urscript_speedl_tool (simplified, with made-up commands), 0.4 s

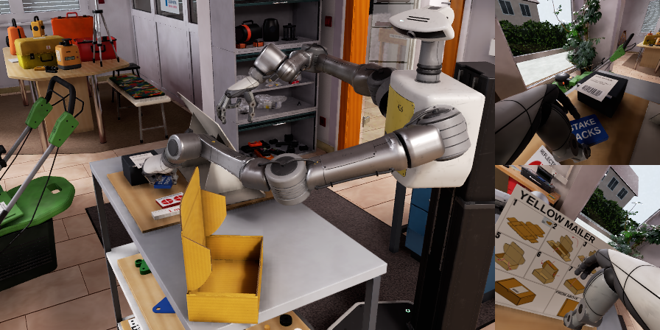R -45 485 1539, -7 100 -1, -98 -7 -17, 74, tips 11 6 134, 26 97 136, 7 96 135, -11 43 71. L -292 639 1395, 3 85 53, 99 2 -10, 36, tips 12 -10 134, 17 -75 135, 7 -49 67, -12 -47 60. Base. Camera 692, -1 39 92, 100 2 0

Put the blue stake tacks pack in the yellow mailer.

right: speedl(in_tool([0.001, 0.000, 0.000, 0.00, 0.00, 0.00]), a=5)
right: rq_move(71)
right: set_thumb([0.000, 0.000, 0.000])
right: set_index([0.000, 0.000, 0.000])
right: set_middle([0.000, 0.000, 0.000])
right: set_ring([0.000, 0.000, 0.000])
left: speedl(in_tool([-0.092, 0.090, -0.186, 0.00, 0.00, 0.00]), a=5)
left: rq_move(205)
left: set_thumb([0.000, 0.000, 0.000])
left: set_index([0.000, 0.000, 0.000])
left: set_middle([0.000, 0.000, 0.000])
left: set_ring([0.000, 0.000, 0.000])
set_base([0.000, 0.000, 0.000])
